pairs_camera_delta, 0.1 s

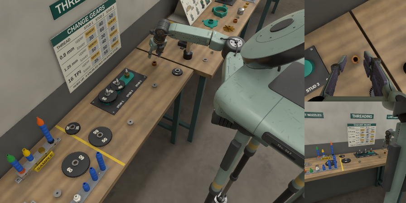R 11 -281 1479, -17 36 92, 88 -36 31, 47. Base. Camera 1015, 0 -65 -76

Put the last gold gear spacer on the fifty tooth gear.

position x=+0 y=+3 z=+4 rotation rx=+0.0 ry=+0.3 rz=+0.4 | base forward=+0 left=+0 turn_left=+0.0
